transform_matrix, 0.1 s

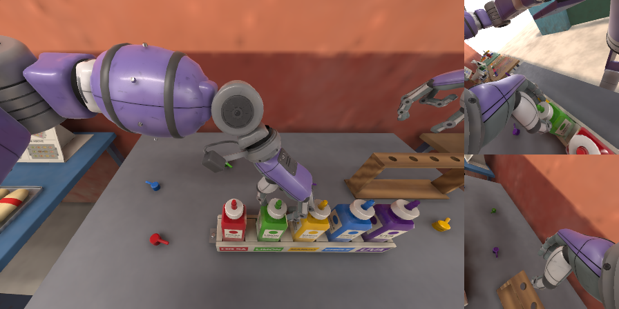R 489 -441 288, 0 0 -100, 87 49 0, 46, tips 15 16 124, 24 77 125, 6 77 125, -10 40 66. L 327 -94 183, 0 1 -100, 40 92 1, 43, tips 15 -18 124, 24 -76 125, 6 -75 125, -10 -41 63. Base. Head 0 45. Camera 176 0 488, 71 0 -71, 0 -100 0
right matrix: -0.491 0.871 -0.003 0.489 0.871 0.491 -0.003 -0.441 -0.001 -0.004 -1.000 0.288; gripper: 0.046; thumb: 0.015 0.016 0.124; index: 0.024 0.077 0.125; middle: 0.006 0.077 0.125; ring: -0.010 0.040 0.066
left matrix: -0.916 0.402 0.001 0.327 0.402 0.916 0.010 -0.094 0.003 0.009 -1.000 0.183; gripper: 0.043; thumb: 0.015 -0.018 0.124; index: 0.024 -0.076 0.125; middle: 0.006 -0.075 0.125; ring: -0.010 -0.041 0.063
base: 0.000 0.000 0.000
head: 0.000 0.786

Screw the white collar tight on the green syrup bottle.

right matrix: -0.490 0.872 -0.003 0.489 0.872 0.490 -0.004 -0.442 -0.002 -0.005 -1.000 0.288; thumb: 0.014 0.016 0.124; index: 0.023 0.077 0.125; ring: -0.010 0.040 0.065
left matrix: -0.999 0.047 -0.001 0.327 0.047 0.999 0.001 -0.095 0.001 0.001 -1.000 0.184; gripper: 0.042; thumb: 0.014 -0.018 0.124; ring: -0.010 -0.041 0.065
